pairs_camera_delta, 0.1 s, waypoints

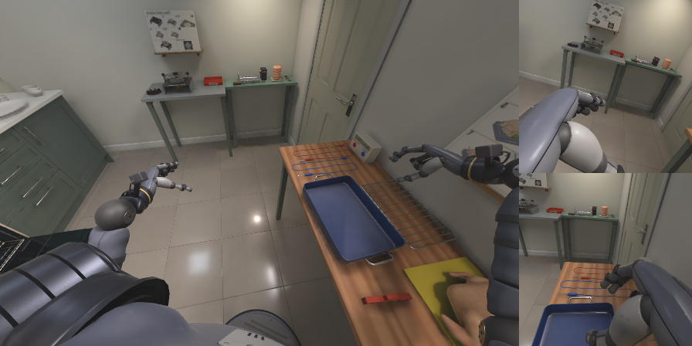R 427 -15 531, -52 38 76, 15 -84 53, 61, tips 15 9 124, 24 85 126, 6 85 125, -10 40 66, -21 39 60. L -268 12 593, 58 -1 81, 59 69 -42, 96, tips 15 12 123, 21 -106 124, 4 -106 125, -13 -107 122, -28 -104 102. Base. Camera 1533, 0 -70 -71

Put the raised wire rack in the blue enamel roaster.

R: position x=+20 y=+21 z=+21 rotation rx=-1.0 ry=+6.1 rz=-7.4 grip=+1 thumb thumb_x=+0 thumb_y=-1 thumb_z=+0 index index_x=+0 index_y=+1 index_z=+0 middle middle_x=+0 middle_y=+1 middle_z=+0 ring ring_x=+0 ring_y=+0 ring_z=+0 little little_x=+0 little_y=+0 little_z=+0 | L: position x=-2 y=+16 z=-1 rotation rx=+1.5 ry=+0.0 rz=+1.4 index index_x=+0 index_y=+0 index_z=+0 middle middle_x=+0 middle_y=+0 middle_z=+0
